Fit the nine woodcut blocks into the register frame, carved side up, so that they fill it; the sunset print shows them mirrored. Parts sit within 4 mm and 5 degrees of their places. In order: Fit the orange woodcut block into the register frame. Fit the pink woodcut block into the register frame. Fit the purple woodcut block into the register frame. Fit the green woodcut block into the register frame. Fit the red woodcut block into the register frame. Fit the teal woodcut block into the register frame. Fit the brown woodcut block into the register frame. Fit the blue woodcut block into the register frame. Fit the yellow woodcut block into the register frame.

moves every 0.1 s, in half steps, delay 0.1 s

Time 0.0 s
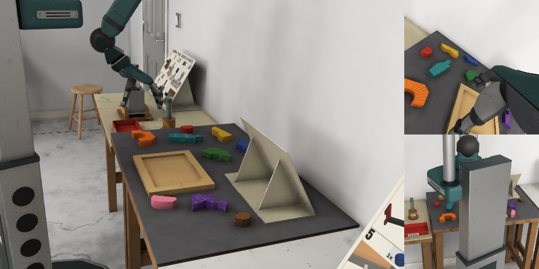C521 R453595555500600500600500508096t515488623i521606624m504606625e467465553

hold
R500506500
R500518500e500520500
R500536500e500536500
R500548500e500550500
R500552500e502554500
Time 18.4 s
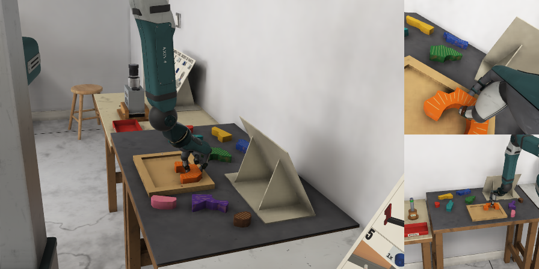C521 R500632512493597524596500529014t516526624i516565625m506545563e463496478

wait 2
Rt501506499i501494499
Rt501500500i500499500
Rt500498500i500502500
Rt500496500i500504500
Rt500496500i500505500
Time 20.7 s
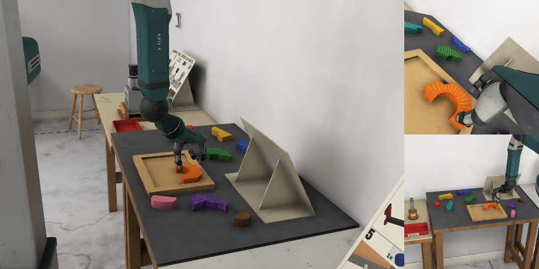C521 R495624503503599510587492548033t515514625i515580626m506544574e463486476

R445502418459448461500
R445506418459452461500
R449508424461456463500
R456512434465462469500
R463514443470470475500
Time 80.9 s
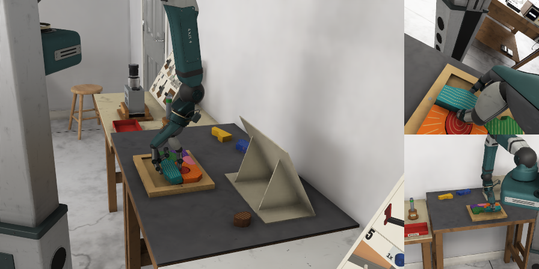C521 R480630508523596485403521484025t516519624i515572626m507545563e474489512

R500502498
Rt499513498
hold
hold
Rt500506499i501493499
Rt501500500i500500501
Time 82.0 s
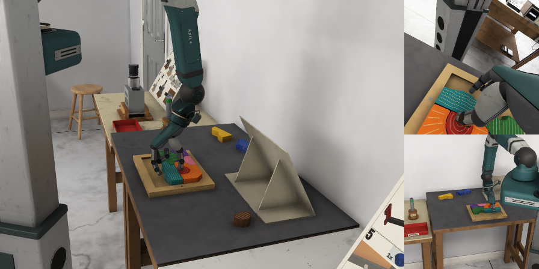C521 R480630507523596485403521484036t515512625i515581626m507544566e474490512

Rm500500506
Rm500499505
Rm500499504
R504498500
R512498503500502500500
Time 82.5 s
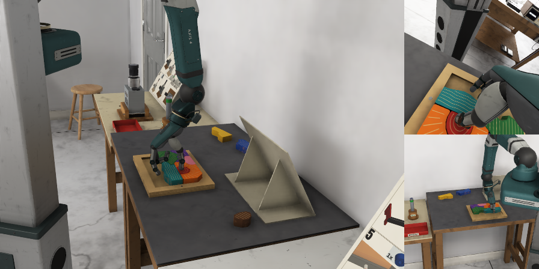C521 R480630507523596485403521484035t515512625i515581625m507543574e474490512

R516500505
R512500503
R506500501
hold
hold
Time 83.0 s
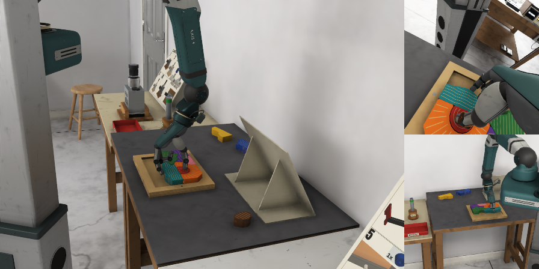C521 R483630508523596485403521485035t515512625i515582625m507543574e474490511

R496500500
R494500499
hold
hold
hold
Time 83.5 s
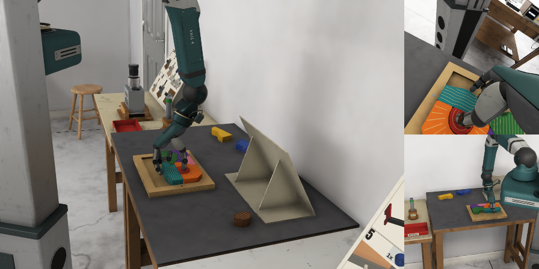C521 R482630508523596485403521485035t515512625i515582625m507543574e474490511

R502482498498504498500t500499500i500501500
R504466496498510496500
R511462489495524488500
R516470481492540481500
R524478476490554475500
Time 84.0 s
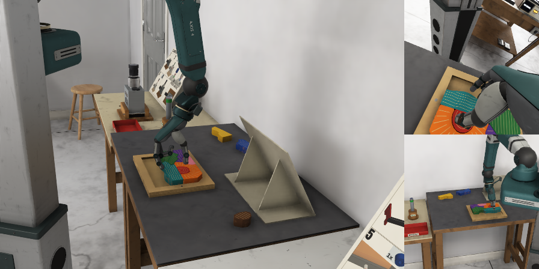C521 R484623505528594478404528500036t515511625i515582625m507543574e474483509

R530484471490564473500
R531490469492568473500
R533494469494570472500
R531496469494572474500
R534496471496572474500
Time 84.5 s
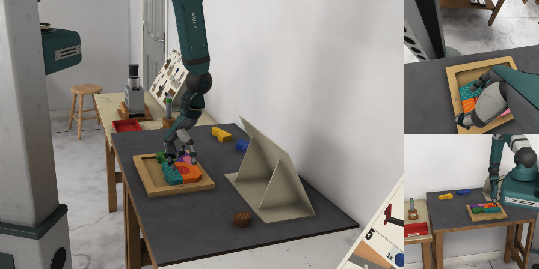C521 R492621496528584453430551550037t515511625i515582625m507543574e476478500

R533496469498572476500
R535498467500572476500
R535498467500572478500
R535498467502572478500
R535498467504572480500
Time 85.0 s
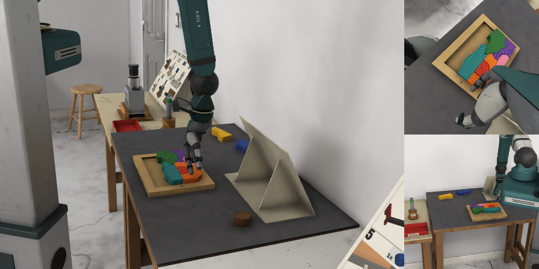C521 R501620488509580440485560578037t515511625i515582625m507543574e478476491

R533500465506572479500
R535500463508572479500
R535498463510572479500
R535498463510572479500
R533498461512570479500
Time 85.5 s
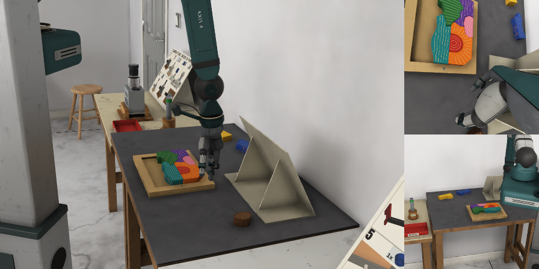C521 R509620479486584448547552571037t515511625i515582625m507543574e480476481

R533498459514570479500
R533500459516570479500
R532500457518570478500
R530500457520570476500
R530502457522568476500
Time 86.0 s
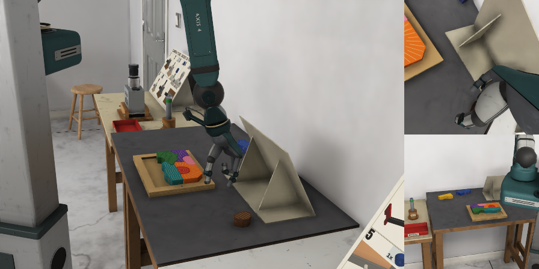C521 R517620469478594475590530532037t515511625i515582625m507543574e480476470

R528504455522568476500
R528504455524566476500
R526504456526564474500
R524508458528562474500
R520512458528558476500
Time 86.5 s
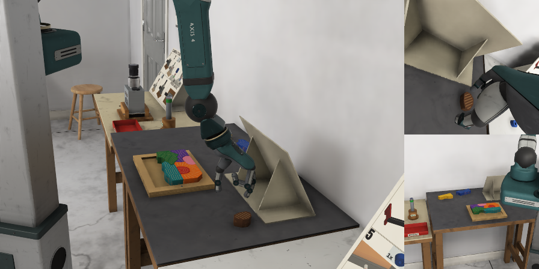C521 R525621460493600507597508479037t515511625i515582625m507543574e481481461

R519514464524548478500
R516516471520538480500
R510522479515526487500
R507526487509516491500
R501518494
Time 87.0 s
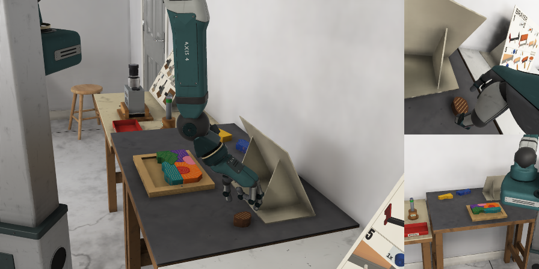C521 R529626454511597522587501451037t515511625i515582625m507543574e482487456

hold
hold
R498500498500500500500
R500502498t500505500i500495500
R500510500
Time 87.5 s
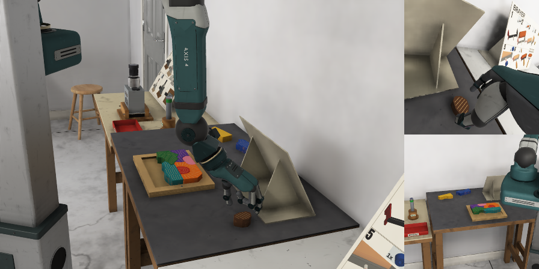C521 R530627453513597523586500450035t515512625i515581625m507543574e482490456

R500516500i500495500
R500524502t500504500i500495500
R500526500t500504500
R500524500t500504500i500496500
R500518500t500504500i500496500
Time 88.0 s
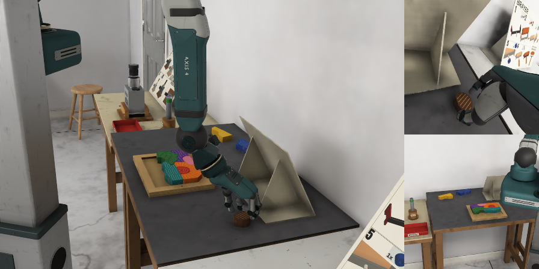C521 R530633453513597523586500450025t515519625i515574625m507543574e483496456

R500512500t500504500i500496500
R500506500t500505500i500496500
Rt500505500i500496500
Rt500502500i500498500
Rt500503499i501497499m500500498
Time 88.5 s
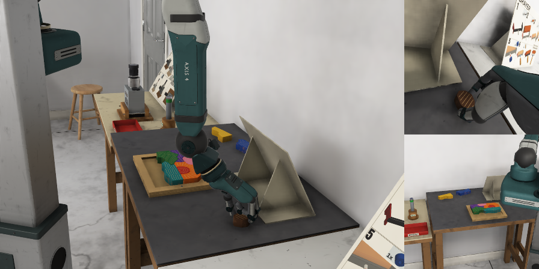C521 R530634453513597523586500450020t516522625i515571626m507543574e483497456

Rt500505499i501494499m500500497
Ri500495499m500500497
Rm500500497
hold
R500500502492490503500
R502498502485478507500
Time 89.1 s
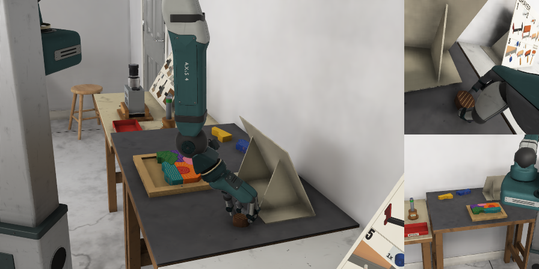C521 R530634453513597522587500450019t515522625i515570625m507543569e483497456

R502498504477468510500
R505498506473462510500
R505500506473460508500
R503500506474462506500
R501500506476466504500
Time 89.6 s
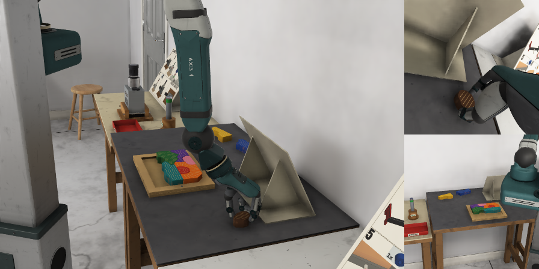C521 R530634454501600503598500479019t516523625i515570625m507543569e483496458

R498500504482474504500
R500500502490486501500
R500500502496494500500
hold
hold
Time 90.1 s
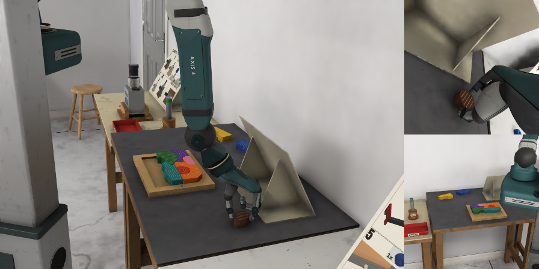C521 R530634454500600492600500495019t516523625i515570625m507543569e483496459

R498484502t500506499i501494499m500501499
R493468507t500508499i501492499m500501498
R478462524500496498500t500509498m500500497
R462466543498490496500m500500497
R447472563497486492500i501492498m500500497
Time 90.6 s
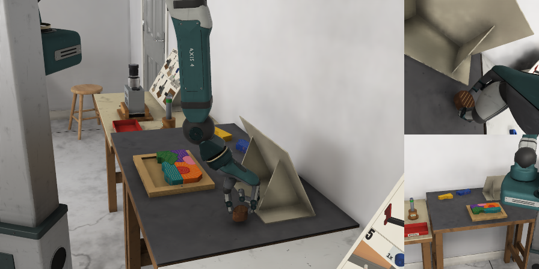C521 R527629457501600492600499497018t515524624i515570625m507544567e483488462

R438480576497482492500i501491498
R429486582497480492500m500501498
R427490587499478490500
R427492587499476490500
R427494587499474490500
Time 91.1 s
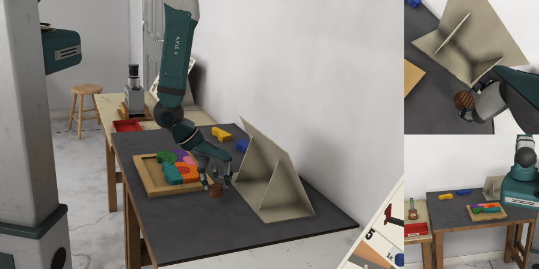C521 R510624477511599491598491515018t515523624i515569625m507545563e483486475

R427496587499474490500
R425496589501472490500
R425496589501470492500
R425496589501468492500
R425498587501468490500
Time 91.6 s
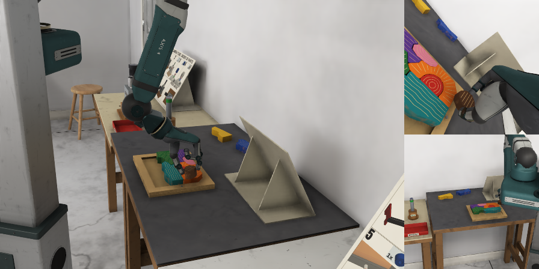C521 R492622498521598494591483539019t515523624i515569625m507545563e481491496

R427498587503466490500
R429500582503466492500
R434502576503468492500
R443504563503474494500
R454506552503478494500
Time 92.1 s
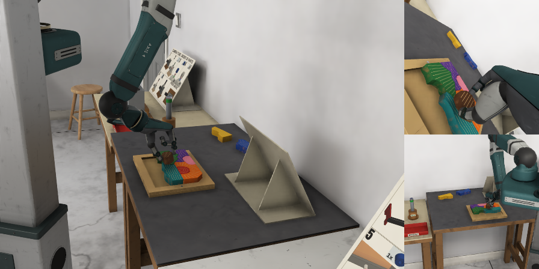C521 R475622518530595503574475563019t515523624i515569625m507545563e472499517

R469510537504484496500
R480514526502490498500
R489510513
R496504504500498500500
hold
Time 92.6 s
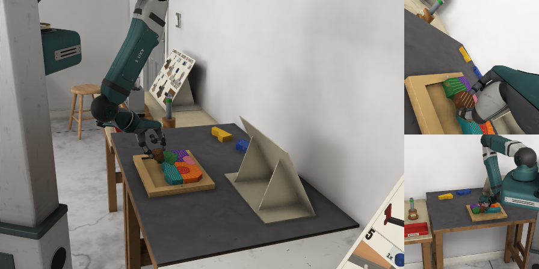C521 R469624525532595508566472569019t515523624i515569625m507545563e468503523

R498500502
R498502502
R500504502502502502500
R500508500504504504500
R500514500
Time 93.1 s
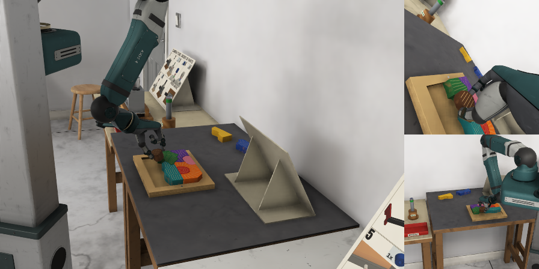C521 R469625526531595508567472569019t515523624i515569625m507545563e468503523

R500516500
R500514500
R502512500
R502510500
R502510500
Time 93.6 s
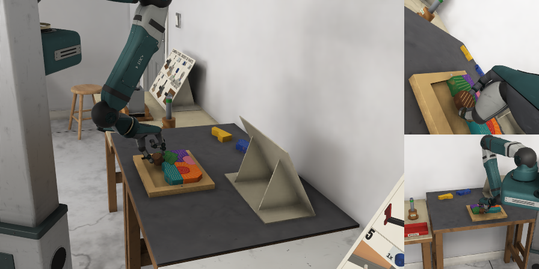C521 R469629526530595509568472568019t515523624i515569625m507545563e468507523

R500508500
R500506500
R500504500
hold
hold
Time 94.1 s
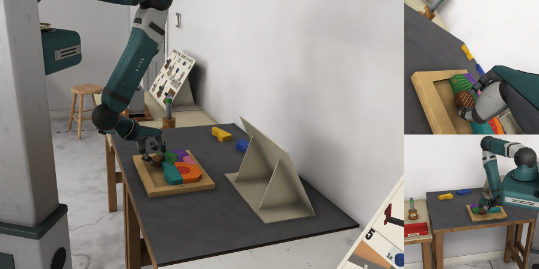C521 R469630526530595509568472568019t515523624i515569625m507545563e468509523

hold
Rt501504499i501496499
Rt500501500i500499500
Rt500498500i500502500
Rt500496500i500504500
Rt500496500i500505500
Rm500500501
Rm500499505
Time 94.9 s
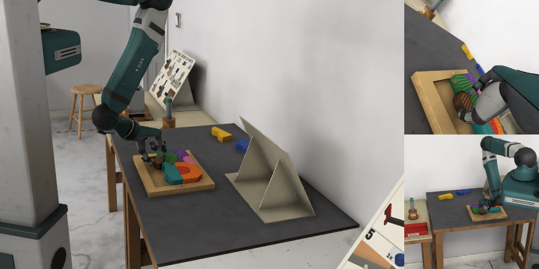C521 R469630526530595509568472568025t515519624i515574625m507545563e468509523

Rm500498507
Rm500499507
Rm499500506
R502498502
R508498505
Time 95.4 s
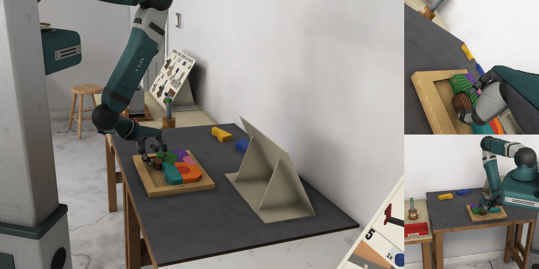C521 R469630526530595509568472568026t515518624i515575625m506543573e468508523

R513500507m500500501
R510500505
R506500503500500500500
hold
R500500500
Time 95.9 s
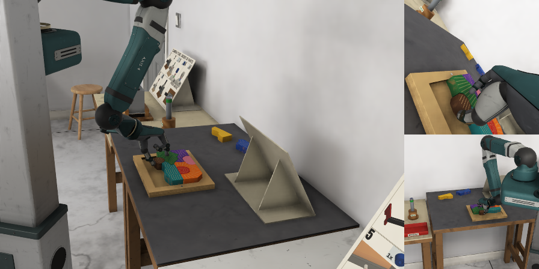C521 R471630527530595509568472568026t515518624i515576625m506543574e468507523

R496500496
R494500497
hold
hold
hold
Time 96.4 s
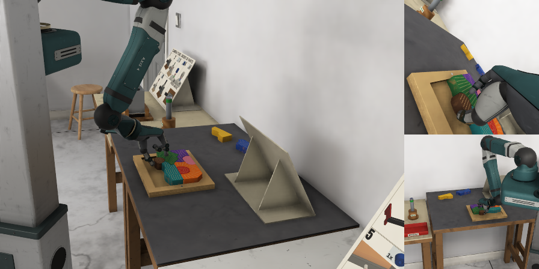C521 R470630527530595509568472568026t515518624i515576625m506543574e468508523

R504484502t500492500i500509500
R510468505500502502500
R531462515500504504500t500493500
R555470529501508508500i500502500
R576478544501510512500
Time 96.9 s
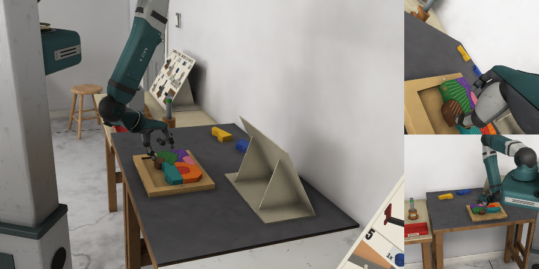C521 R476624530528596508571474566039t515510624i515584625m506543574e469497522

R591486550501512514500
R599492554501512514500
R601496556501512514500
R601498556501512514500
R603498553503512514500
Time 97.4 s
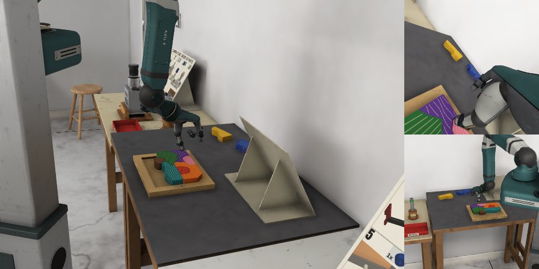C521 R498622543517598508579482559039t515510624i515584626m506543574e469488519

R601500554501512514500
R601502554501512514500
R601502554501512514500
R601502554501512512500
R595504550501510512500
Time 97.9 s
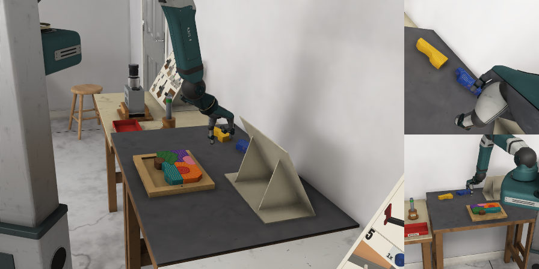C521 R527623558504600508587493549039t515510624i515584626m506543574e471493518

R588506547501510510500
R576508540503510510500
R563510533503508508500
R542514520500504504500
R525516512500502502500
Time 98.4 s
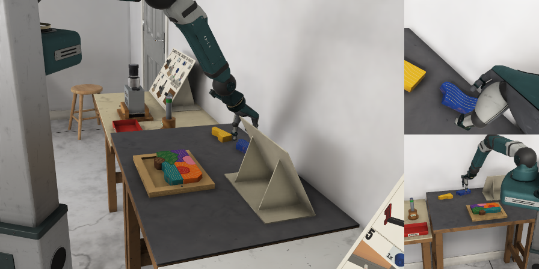C521 R544626568496600508591500542039t515510624i515584626m506543574e472508517

R512512505
hold
hold
hold
R500508500t500505500i500496500
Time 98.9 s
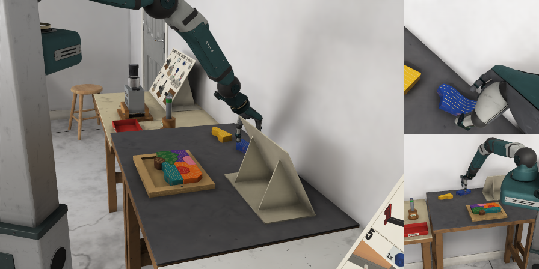C521 R546627569496600508591500542039t515510624i515584626m506543574e472511517

R500518502
R500526502t500505500i500495500
R500528500t500504500i500495500
R498524500t500503500i500495500
R500518500t500503500i500494500
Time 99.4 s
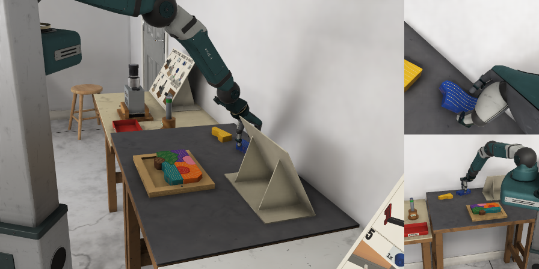C521 R546633569496600508591501542029t515516625i515577626m506543574e471518516

R500510502t500504500i500495500
R500508500t500504500i500494500
R500502500t500504500i500494500
R500500498t500504500i500494500
Rt500502499i500497499
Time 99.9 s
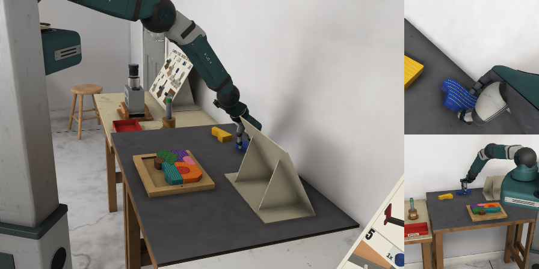C521 R546634569496600508591500542022t515520625i515571626m506543574e470520516

Rt500504499i500496499m500500498
Rt500506499i500494499m500500497
Rm500500497
R500500500502502500500m500500497
R502500498506510501500
R502500498512518505500
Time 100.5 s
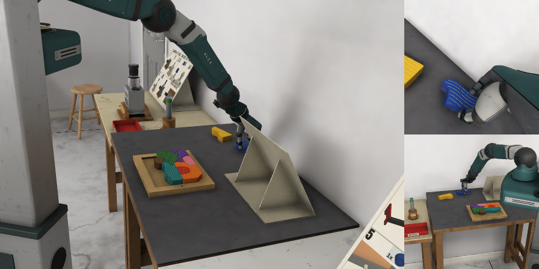C521 R546635569496599509591500541022t515520624i515570626m506543570e471520516

R502500496514520505500
R500500496514518505500
R500500498508512503500
hold
hold
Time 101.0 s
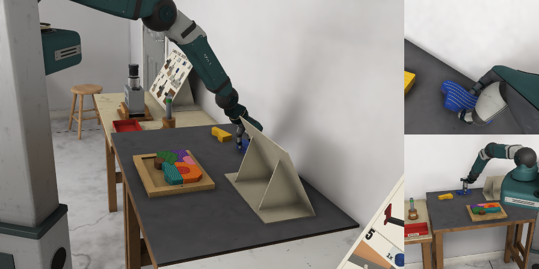C521 R546635569494598520596500527022t515520624i515570626m506543569e471520516

hold
R498482498t501507499i501493498m500500499
R494464495t501511498i502489497m500501498
R478452482502500498500t501514498i502487497m500500497
R457452464502500496500m500500497
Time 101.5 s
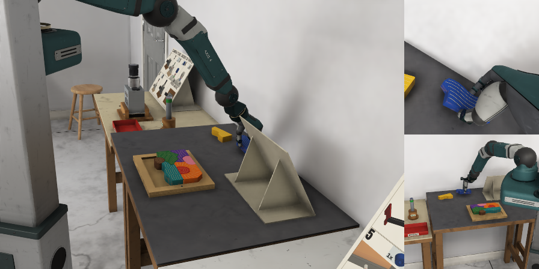C521 R545630568495598520596500527021t515520624i515569625m506544568e472510516

R435460445501500494500m500500497
R420472433501500494500m500500497
R411482427501500494500
R409488426501500492500m500501498
R409492424501502492500
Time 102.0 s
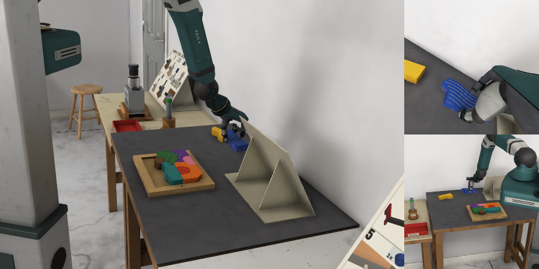C521 R527622552501598522596493527021t515521625i515570626m506544564e473490514

R407496422501502492500
R407498424501502492500
R407500424501502492500
R409500424501504492500
R409500424501504492500
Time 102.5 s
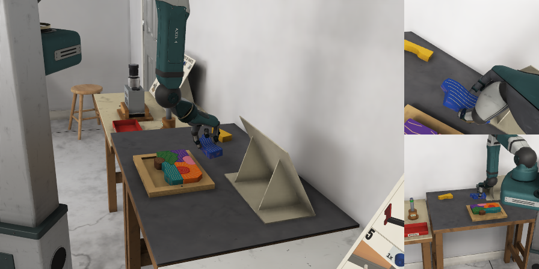C521 R504620532510597523596484525021t515521625i515570625m506545563e474487510

R409502424501504492500
R409504424499506490500
R413506425499506490500
R418508429499508492500
R429510440501508494500
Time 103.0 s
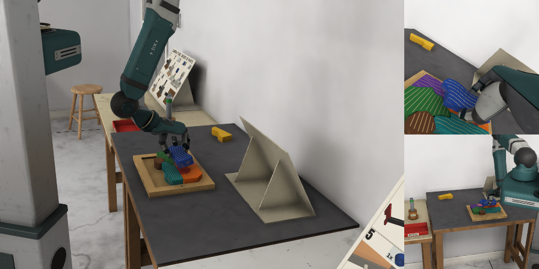C521 R482620513519595523595476520021t515521625i515570625m506545563e478498505

R442514451501506494500
R459518467500504496500
R476520478500504498500
R491514489
R496506496
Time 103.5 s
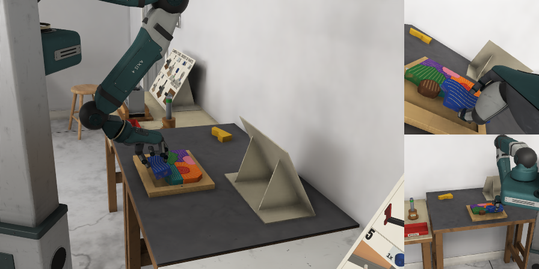C521 R470624503523595523595473515021t515521625i515570625m506545563e479511501

hold
hold
R500510500498498500500
R500518500
R500520502498498498500
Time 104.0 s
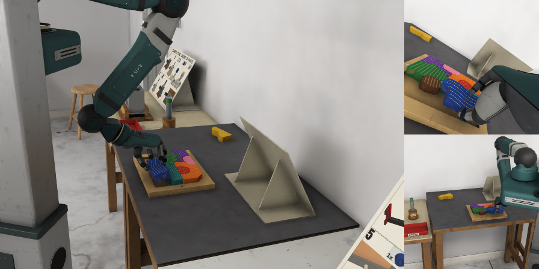C521 R470626503523595522595473516021t515521625i515570625m506545563e479512501

R500516502
R500510502
R500508502
R502506502
R500506502
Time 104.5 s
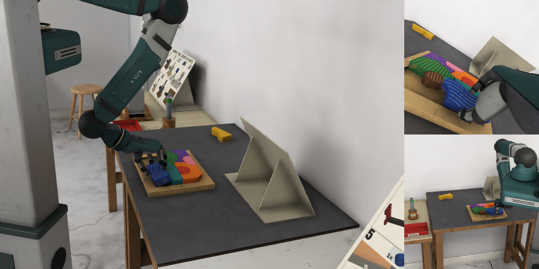C521 R470629504524595522595472517021t515521625i515570625m506545563e479515501

R500504500
R500504500
R502502500
R504502500
R502500498
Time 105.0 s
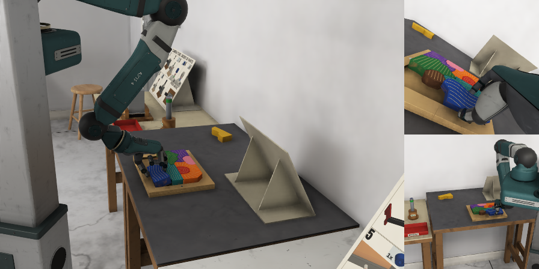C521 R471630504524595522595472517021t515521625i515570625m506545563e479516501

R498500498
hold
hold
hold
Rt500507499i501493499
Rt501500500i500499500
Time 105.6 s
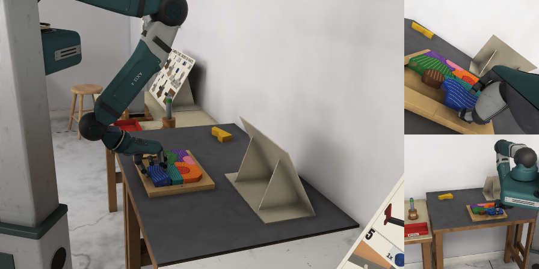C521 R471630504524595522595472517021t515521625i515570626m506545563e479516501

Rt500498500i500502500
Rt500496500i500504500
Rt500495500i500507500m500499503
Rt500497500m500499507
Rm500498507
